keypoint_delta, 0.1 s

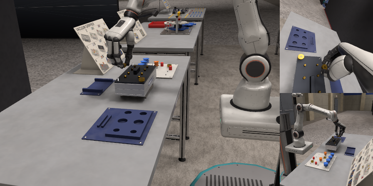R -86 321 1186, 1 100 1, -72 1 -69, 17, tips 22 46 177, 34 85 178, 9 83 178, -15 61 80, -31 59 72. Base. Camera 468, -1 37 93, 100 4 0

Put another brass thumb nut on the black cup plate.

R476504467487501489513500506t501512496i499494498m500495498r500500500l501500500 B500500500
